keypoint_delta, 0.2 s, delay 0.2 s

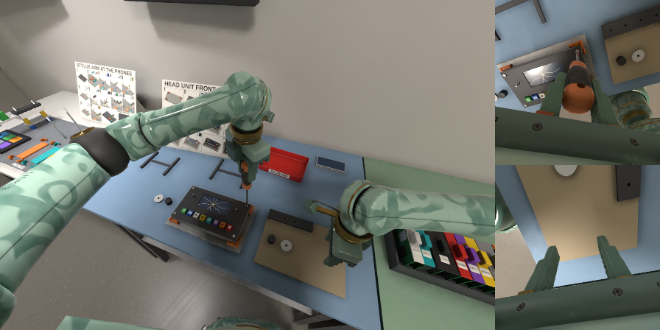R 209 473 156, 0 100 -1, 35 1 94, 52. L -2 359 316, 0 100 0, 62 0 -79, 31. Base. Camera 570, 0 72 69, 100 0 0

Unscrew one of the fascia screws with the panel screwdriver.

R500500501501501499501501499 L500502500489501541513501458 B500500500
